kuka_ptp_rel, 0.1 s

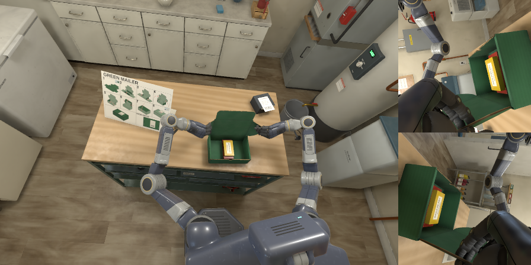R joints 36 74 -43 59 110 -97 -129, 592 -152 1062, 56 59 -58, -72 69 0, 0, tips 15 38 122, 19 51 124, 4 55 124, -12 55 120, -28 87 110. L joints 41 79 -56 60 121 -90 -132, 592 153 1063, 57 -58 -58, 71 70 0, 0, tips 15 -38 122, 21 -51 125, 4 -53 123, -12 -53 121, -28 -52 109. Torso joints 521. Base. Camera 108 287 1972, 45 -9 -89, -3 -100 9

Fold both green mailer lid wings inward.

R: PTP_REL {A1 1.64, A2 -1.68, A3 -0.41, A4 5.34, A5 -1.84, A6 3.08, A7 5.14}
L: PTP_REL {A1 2.54, A2 -1.03, A3 -0.88, A4 6.18, A5 -2.18, A6 4.53, A7 5.35}
